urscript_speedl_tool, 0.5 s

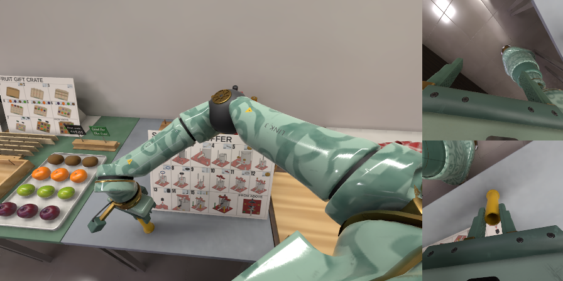R -212 532 215, 0 100 0, -94 0 34, 25. L -511 283 -79, 0 100 1, 87 0 49, 110. Base. Camera 626, 0 69 72, 100 0 0

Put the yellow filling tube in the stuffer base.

speedl(in_tool([-0.029, -0.013, -0.121, 0.00, 0.00, 0.00]), a=5) # right
rq_move(220) # right
speedl(in_tool([0.000, 0.000, 0.000, 0.00, 0.00, 0.00]), a=5) # left
rq_move(0) # left
set_base([0.000, 0.000, 0.000])
